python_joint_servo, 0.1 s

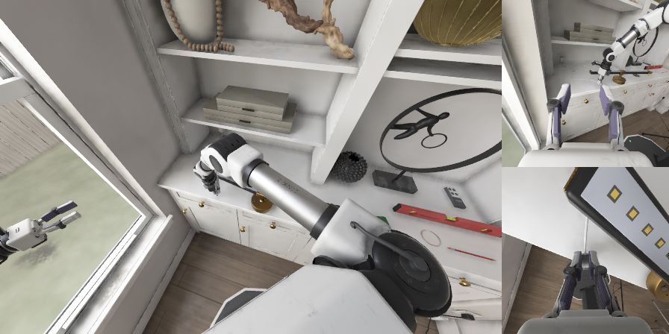R joints 94 -17 56 -14 -35 -137, 660 -107 49, 9 -14 -99, -26 -96 11, 12. L joints 102 37 64 70 -91 41, 637 370 289, 34 -94 -7, -94 -34 9, 50. Torso joints 843. Camera 128 -33 804, 59 -31 -74, -46 -89 0
right.servo_j([1.636, -0.300, 0.984, -0.245, -0.614, -2.386])
right.gripper.move(0.012)
left.servo_j([1.787, 0.640, 1.110, 1.228, -1.584, 0.724])
left.gripper.move(0.050)
torso.move(0.843)

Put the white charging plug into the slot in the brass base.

right.servo_j([1.717, -0.345, 1.200, -0.526, -0.554, -2.035])
right.gripper.move(0.000)
left.servo_j([1.787, 0.639, 1.110, 1.228, -1.582, 0.725])
